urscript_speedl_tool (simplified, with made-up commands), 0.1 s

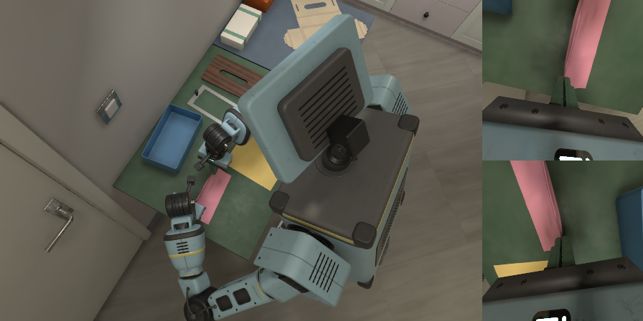R -65 1243 442, -10 98 -18, -90 0 44, 2. L -134 1241 301, 8 98 19, 90 1 -43, 2. Base. Camera 1302, 3 93 36, 100 -3 0

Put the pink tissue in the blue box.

right: speedl(in_tool([-0.050, 0.049, -0.171, -0.01, 0.00, -0.04]), a=5)
right: rq_move(254)
left: speedl(in_tool([0.114, -0.043, -0.135, 0.07, -0.02, 0.02]), a=5)
left: rq_move(255)
set_base([0.000, 0.000, 0.00])
